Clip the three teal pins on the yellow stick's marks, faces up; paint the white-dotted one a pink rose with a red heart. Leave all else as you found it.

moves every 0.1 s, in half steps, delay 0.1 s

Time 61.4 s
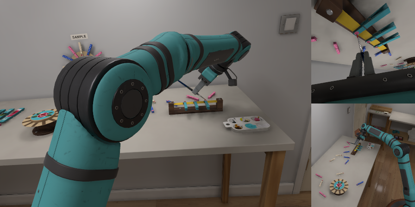C523 R535577451447578532448500415006

R494500500
hold
R494494498
R500484496
R501480496
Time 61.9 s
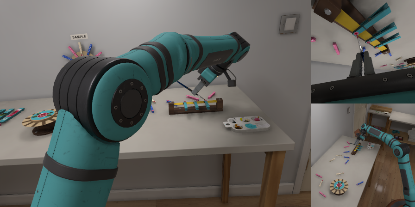C523 R534577451447578532448500415006

R501482496
hold
hold
hold
R489490500499500497500
R478484502498498495500
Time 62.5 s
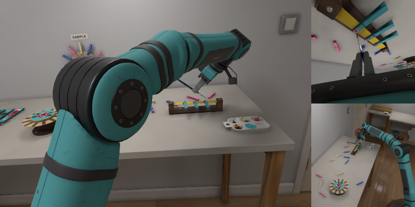C523 R535575450447578532448500415006

R452486508497492490500
R425492513494486487500
R392502520490478481500
R365504525487472476500
R351504528489470472500
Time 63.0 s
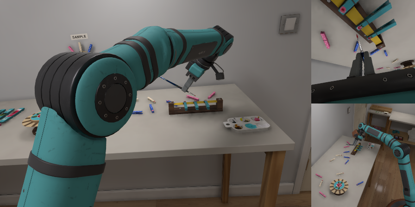C523 R519574453452585523457500409006

R347504529489468472500
R348504529491470473500
R350502530491468471500
R350504530491470471500
R350504532494468470500
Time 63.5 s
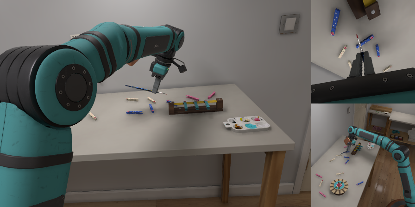C523 R487575460468595507479500402006

R352504533496470471500
R352502533498470471500
R359500531500470472500
R367502530499472474500
R390512526499476478500
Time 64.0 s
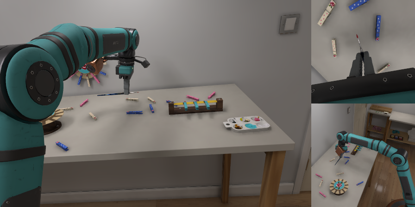C523 R459577466487599500499500400006

R414528519500482483500
R447552510502488490500
R473570503
R492568499
R498558499
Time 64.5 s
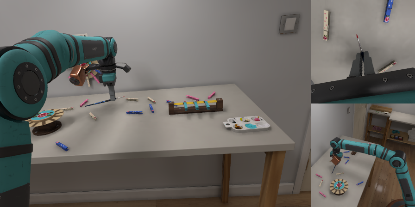C523 R445586470497600500510500400006

R501542498
R501532498
hold
R501508498
hold
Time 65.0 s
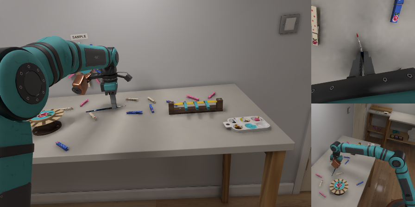C523 R445594470496600500510500400006

hold
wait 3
R503496497
R506496496
hold
hold
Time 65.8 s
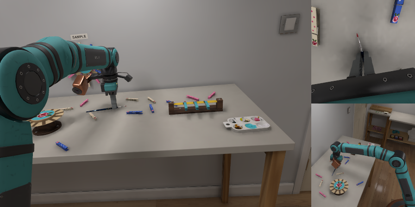C523 R445594469496600500510500400006

hold
R501498498500500500524
hold
hold
hold
R501494498
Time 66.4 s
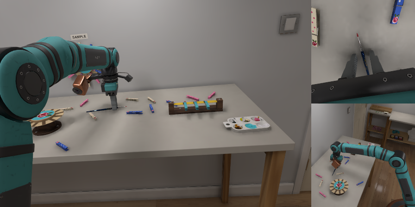C523 R445595470496600500510500400030

R501482498
R501464498
R501434496
R501406496500500500540
R501386496500500500540
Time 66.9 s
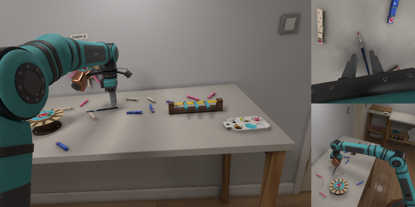C523 R445586469496600500510500400038

R501382498500500500540
R501402498500500500540
R499428497500500500531
R500460496
R501480496
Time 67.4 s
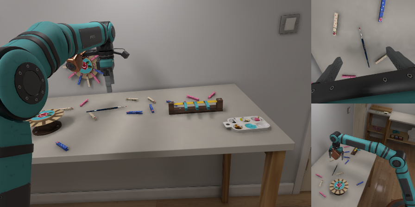C523 R445568469496600500510500400110

hold
hold
hold
hold
hold
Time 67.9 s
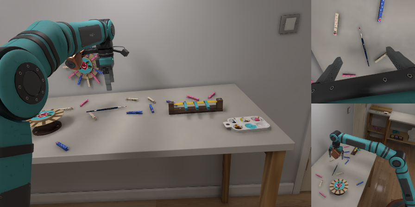C523 R445567469497600499510500400110

hold
hold
hold
hold
hold
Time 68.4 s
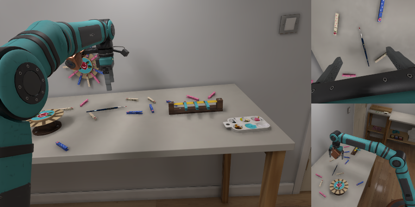C523 R445567469497600500510500400110

done
